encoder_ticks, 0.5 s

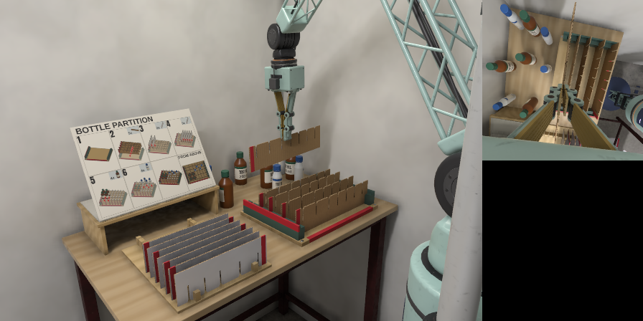R joints 14 30 101 -2 50 75, 751 -187 279, -1 -2 -100, -100 -5 2, 2. Torso joints 147. Camera -199 757 620, 75 -58 -31, -62 -78 -4
2206,2385,3194,2027,2618,2898,2,147

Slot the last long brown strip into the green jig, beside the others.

2209,2437,3230,2013,2522,2936,0,147
